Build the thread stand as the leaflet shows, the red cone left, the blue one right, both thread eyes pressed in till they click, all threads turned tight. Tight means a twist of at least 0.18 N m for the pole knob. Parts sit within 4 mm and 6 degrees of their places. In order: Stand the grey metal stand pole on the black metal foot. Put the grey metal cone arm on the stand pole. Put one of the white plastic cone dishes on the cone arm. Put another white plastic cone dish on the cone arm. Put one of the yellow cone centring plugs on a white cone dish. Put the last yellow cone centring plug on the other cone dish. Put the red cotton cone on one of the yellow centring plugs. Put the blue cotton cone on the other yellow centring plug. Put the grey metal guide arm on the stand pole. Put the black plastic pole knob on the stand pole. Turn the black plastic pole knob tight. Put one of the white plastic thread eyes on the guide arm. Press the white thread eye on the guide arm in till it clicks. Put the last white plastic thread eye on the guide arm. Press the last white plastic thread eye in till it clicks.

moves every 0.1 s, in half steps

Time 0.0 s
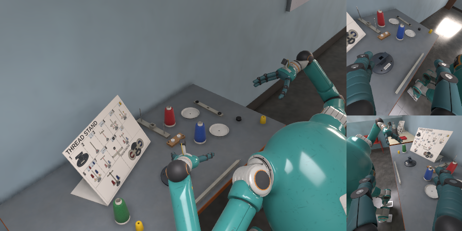C538 R592695544422535448445502583126t500425646i512574647m488574647e683733567 L504714464523554581597482484126t500575645i512426647m488426647e507727360

hold
R500496500 L500496500
R500486500e507482497 L500488500e490510515
R501474498e511466495 L501474498e484510523
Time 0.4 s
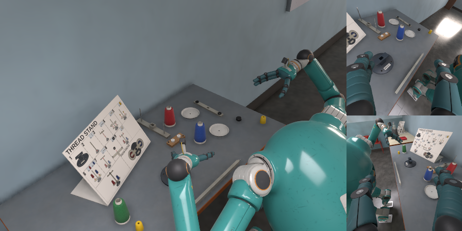C538 R592692544422535448445502583126t500425646i512574647m488574647e683732567 L504711464523554581597482484126t500575645i512426647m488426647e506728361

R501464498e511456495 L500464500e484496523
R501456498502500501500e508450496 L500456500500500500500e484482520
R500444500e507440497 L500444500e480474522
R500444500e506440499 L501442498502500501500e481468521
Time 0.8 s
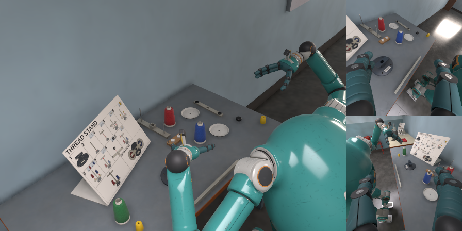C538 R593682543422535448445501583126t500425646i512574647m488574647e685720566 L504701464523553581597482484126t500575645i512426647m488426647e502725366

R500450500e504448498 L500450500e487468515
R500456500e503452495 L500456500e492468512
R501452498e503450495 L500454500e492466512
R501452498e503450495 L501452498e492464512
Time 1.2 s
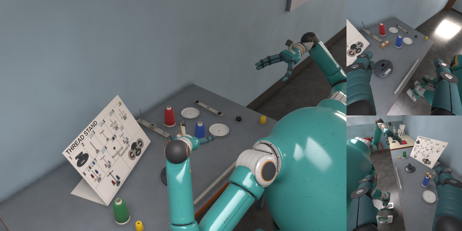C538 R593671543422535448445501583126t500425646i512574647m488574647e686709565 L504690463523553582597483484126t500575645i512426647m488426647e500718369

R501458498502500501500e505454493 L501458498e496466509
R500460500e504456491 L500458500e497468508
R500454500e504450491 L499454497e497464508
R500452500e504448491 L499454497e497462508
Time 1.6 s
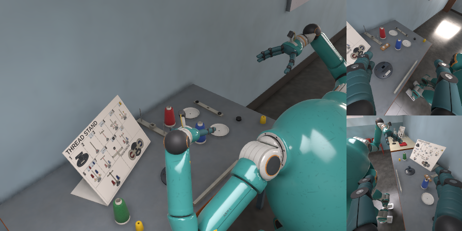C538 R593661543422535448445500583126t500425646i512574647m488574647e687698564 L504680463523553582597483484126t500575645i512426647m488426647e499710371

R501458498e504452488 L500458500e501466506
R503458499e505452486 L500458500e501464506
R502458501e505452486 L500458500e501464506
R499464502e504456483 L500464500e503468507
